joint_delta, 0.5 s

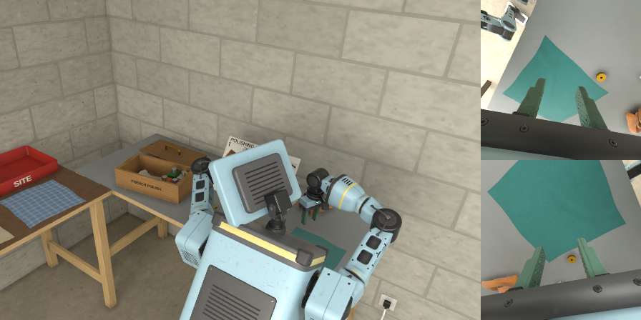R joints 143 14 -88 91 109 -94 13, 476 0 162, 2 4 -100, -91 41 0, 49. L joints 141 41 -81 123 111 -90 18, 398 115 159, 6 -17 -98, 92 39 -1, 46. Torso joints 328. Base. Camera -804 -409 1137, 75 45 -48, 54 -84 6

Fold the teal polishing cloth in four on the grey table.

R493504452443487515627497 L521413443513474533774501 B500500500
